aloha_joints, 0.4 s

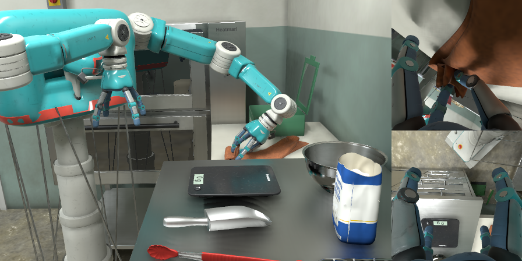R joints 82 18 -67 112 85 -98 18, 290 15 220, 0 0 -100, 0 100 0, 126, tips 0 -73 123, 72 0 123, 0 72 123, -72 0 123. L joints 45 60 -70 59 -62 93 40, 356 412 26, -53 -46 -71, 54 46 -70, 0, tips 0 3 125, 76 0 122, 0 -10 126, -76 0 122. Torso joints 562. Base. Camera 1098 -490 460, -69 66 -29, 70 71 -4
[0.789, 1.044, -1.214, 1.037, -1.079, 1.630, 0.699, 0.00, 0.000, 0.003, 0.125, 0.076, 0.000, 0.122, 0.000, -0.010, 0.126, -0.076, 0.000, 0.122, 1.432, 0.314, -1.173, 1.958, 1.482, -1.706, 0.321, 1.00, 0.000, -0.073, 0.123, 0.072, 0.000, 0.123, 0.000, 0.072, 0.123, -0.072, 0.000, 0.123, 0.562, 0.000, 0.000, 0.000]

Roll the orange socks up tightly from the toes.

[0.785, 1.084, -1.212, 1.122, -1.104, 1.574, 0.742, 0.00, 0.000, 0.003, 0.119, 0.087, 0.000, 0.116, 0.000, 0.000, 0.115, -0.088, 0.000, 0.115, 1.432, 0.313, -1.173, 1.958, 1.482, -1.706, 0.321, 1.00, 0.000, -0.073, 0.123, 0.072, 0.000, 0.123, 0.000, 0.072, 0.123, -0.072, 0.000, 0.123, 0.562, 0.000, 0.000, 0.000]
